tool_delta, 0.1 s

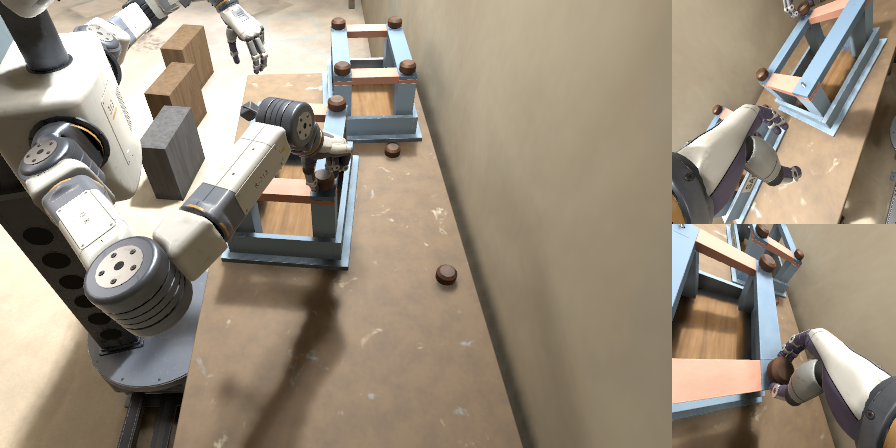R -31 596 685, 1 100 -1, 59 0 81, 39, tips 15 20 124, 24 73 125, 7 73 125, -10 43 56, -22 42 51. L -241 580 1133, 0 100 0, -81 0 58, 63, tips 15 -8 124, 24 -86 126, 6 -86 126, -10 -40 66, -21 -39 60. Camera 821, -1 73 68, 100 1 0

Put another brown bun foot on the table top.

R500500503500500500485t501514497i500493499m500492498r500499500l501500500 L500500500500500500501t500500500i500500500m500500500r500500500l499500500
